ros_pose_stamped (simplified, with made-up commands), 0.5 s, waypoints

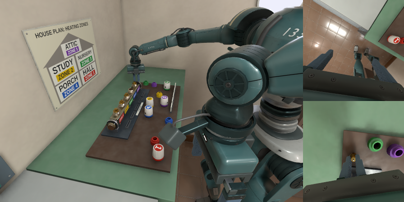R 520 -537 44, 0 0 -100, -100 -7 0, 12. L 370 270 236, 0 0 -100, 0 -100 0, 110. Base. Camera 488 437 520, -6 -84 -54, -100 7 0
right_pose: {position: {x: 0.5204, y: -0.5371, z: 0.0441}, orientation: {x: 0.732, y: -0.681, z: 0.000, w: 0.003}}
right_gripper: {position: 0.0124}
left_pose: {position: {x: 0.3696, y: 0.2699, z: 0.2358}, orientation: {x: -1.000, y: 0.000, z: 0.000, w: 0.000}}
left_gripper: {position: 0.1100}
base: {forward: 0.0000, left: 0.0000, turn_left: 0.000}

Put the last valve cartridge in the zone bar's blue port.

right_pose: {position: {x: 0.5219, y: -0.5293, z: 0.1190}, orientation: {x: 0.805, y: -0.593, z: -0.004, w: 0.002}}
right_gripper: {position: 0.0004}
base: {forward: 0.0000, left: -0.0001, turn_left: 0.000}
